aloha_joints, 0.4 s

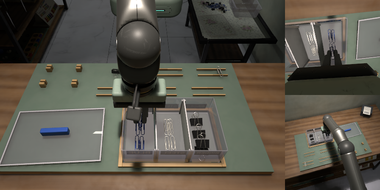R joints -2 59 2 56 -2 66 4, 726 32 75, 0 0 -100, 0 -100 0, 10. Torso joints 517. Camera 1021 41 519, -64 0 -77, 0 100 0
[-0.031, 1.025, 0.036, 0.973, -0.036, 1.149, 0.066, 0.09, 0.517]

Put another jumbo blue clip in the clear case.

[-0.031, 1.067, 0.033, 0.986, -0.038, 1.088, 0.066, 0.00, 0.517]
